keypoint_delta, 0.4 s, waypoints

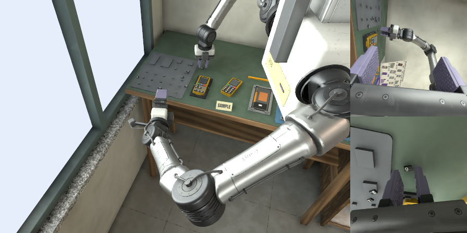R 156 893 1178, 0 100 -1, 100 0 4, 23. L -39 742 741, 9 0 100, 0 -100 0, 94. Base. Camera 1787, 1 74 67, 100 -1 0

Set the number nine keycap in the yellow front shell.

R500519497500501502500501502 L500500500 B500500500
